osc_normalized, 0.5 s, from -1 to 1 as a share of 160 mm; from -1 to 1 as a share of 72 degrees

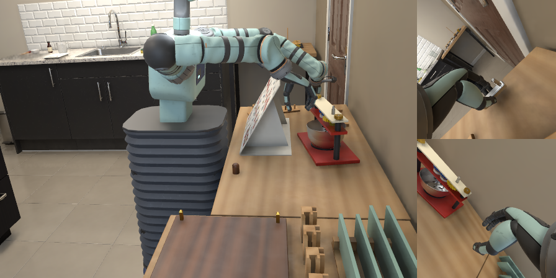R 450 -369 253, 0 0 -100, 98 20 0, 39, tips 12 13 104, 20 65 105, 5 66 105. L 577 437 33, -1 0 -100, 3 -100 0, 9, tips 13 -29 104, 19 -50 105, 5 -50 105. Base. Camera 391 -1502 605, -17 91 -36, 98 16 -7

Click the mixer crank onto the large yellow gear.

[0.000, 0.000, 0.000, 0.000, 0.000, 0.000, 0.02, 0.000, 0.000, 0.000, 0.000, 0.000, 0.000, 0.000, 0.000, 0.000, 0.078, -0.474, 0.462, 0.001, -0.003, -0.223, 1.00, 0.000, 0.000, 0.000, 0.000, 0.000, 0.000, 0.000, 0.000, 0.000, 0.000, 0.000, 0.000]
